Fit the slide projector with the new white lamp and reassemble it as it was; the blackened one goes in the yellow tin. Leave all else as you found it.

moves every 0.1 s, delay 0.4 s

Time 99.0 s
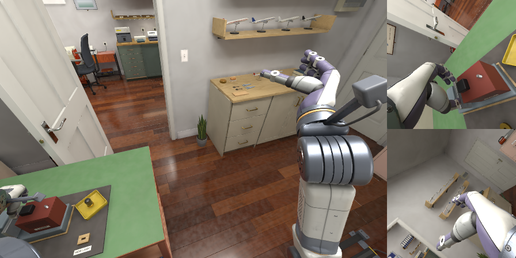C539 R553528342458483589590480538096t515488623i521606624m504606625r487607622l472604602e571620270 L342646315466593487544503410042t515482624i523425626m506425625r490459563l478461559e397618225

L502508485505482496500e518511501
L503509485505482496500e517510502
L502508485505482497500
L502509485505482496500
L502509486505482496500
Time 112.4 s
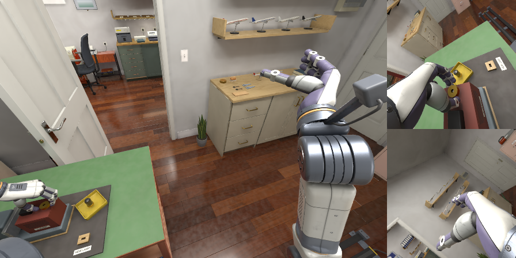C539 R553528342458483589590480539096t515488623i521606624m504606625r487607622l472604602e571620271 L355654323500600499422500437035t515478624i524429625m506429625r490460563l478460557e373595244

L500500502501446501500l500501501
L500500502500445500500e532534500
L500500502500443500500
L500500501500442500500
L500500501499441501500
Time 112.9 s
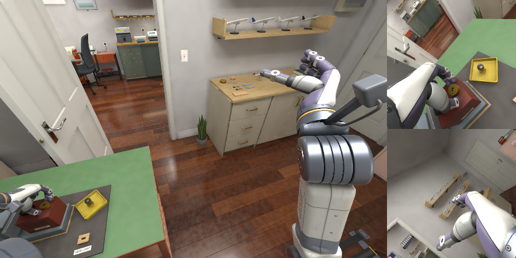C539 R553528342458483589590480538096t515488623i521606624m504606625r487607622l472604602e571620271 L355654323500600500510500401035t515478624i524429625m506429625r490460566l479460559e385607225

L500500501499441501500
L501500501499440500500
L501501500499440500500
L501501500498441500500e516507564
L500501500498445500500
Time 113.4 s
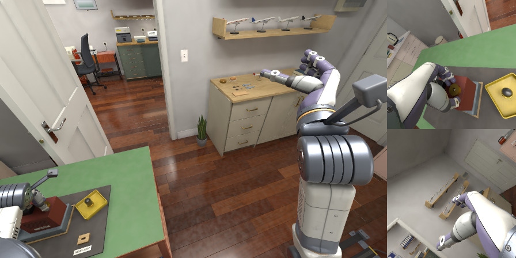C539 R553528342458483589590480538096t515488623i521606624m504606625r487607622l472604602e571620271 L354654323501600501584500446035t515478624i524429625m506429625r490460566l478461560e401624233

L500500500499448500500m500499500e519497563
L500500500499451499500e533495573
L501501501499449499500e540485584
L503502502499452499500t501499500e532473579
L504502502499469499500e517477550
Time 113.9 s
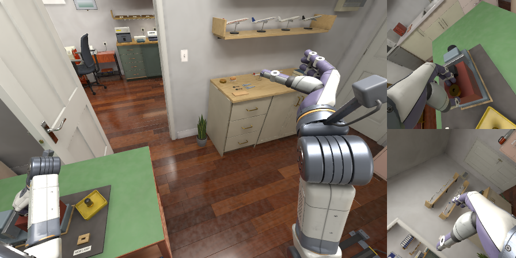C539 R553528342458483589590480538096t515488623i521606624m504606625r487607622l472604602e571620270 L354654323499600501586500551034t515478624i524429625m506429625r490460566l478461560e412632262

L502501501499487499500e506488521
hold
hold
hold
Lt500495500i500504500m500504500
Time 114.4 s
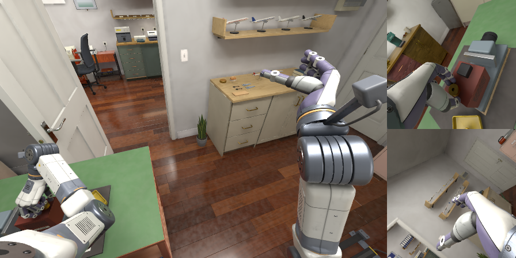C540 R553528342458483589590480538096t515488623i521606624m504606625r487607622l472604602e570620270 L354654323500600501531499595035t515478624i524429625m506428625r490460566l478461560e426624296

L500501501e504499504
L500501500m500504500e504499505
Lt500496500i500504500m500504500
Lt500501500m500504500
L500500500500504500500i500504500m500504500
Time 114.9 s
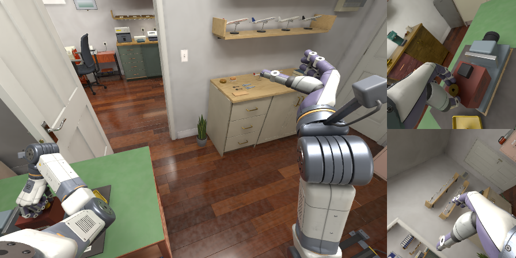C539 R553528342458483589590480539096t515488623i521606624m504606625r487607622l472604602e571620270 L355654323500600500530500595031t515476624i524431625m506430625r490460566l478461560e427623297

L500500500500523500500i500499500m500502500
L500501500500544500500t500491498i499502499m500502499l501500499
L501501500500556501500t501483496i499506498m500506497r500500497l501500497
L500500500500558501500t501480495i499509498m500508497e506526444
L500500500500558500500t501481494i499510497m500509496r500500497
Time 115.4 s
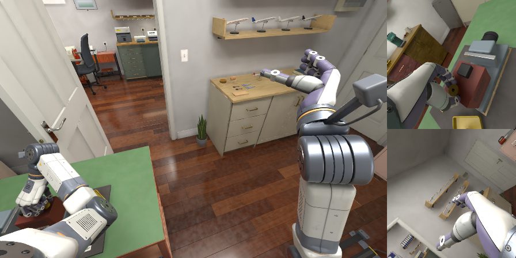C539 R553528342458483589590480538096t515488623i521606624m504606625r487607622l472604602e571620271 L355654323501600500535499594026t515476624i524435625m506435625r490460566l478461560e428623298

L500500500500559500500r500500497l501499497
L500500500501559500500e485509440
L500500500501558500500t502482495r500500497
L500500500501558500500r500499497l500500498
L500500500501558500500
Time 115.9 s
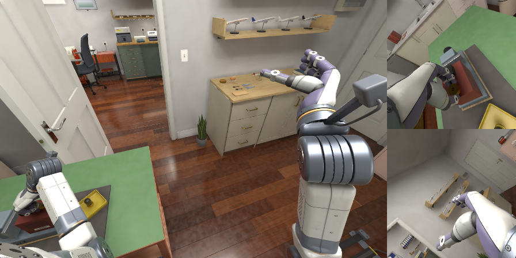C539 R553528342458483589590480539096t515488623i521606624m504606625r487607622l472604602e571620271 L355655323500600500597500524022t515472624i524434625m506435625r490460563l479461557e432635275

L501500500500559499500r500499498l500500498
L501500500500558499500
L501500500501558499500t502483495r500499498l500499499
L501500500501558499500e455470491
L501500500500558499500
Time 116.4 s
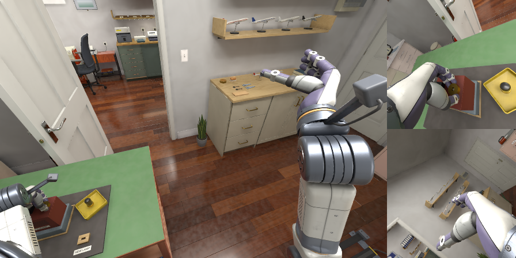C539 R553528342458483589590480539096t515488623i521606624m504606625r487607622l472604602e571620271 L355655323499600500570500429022t515471624i524434625m506435625r490459558l479460553e420636246

L501500500500559499500t503483495r499499499l500499499
L501500500500558499500e461470528
L501499500500559499500
L501499500500559499500
L501500499500558499500t505482495i498509498r500499500
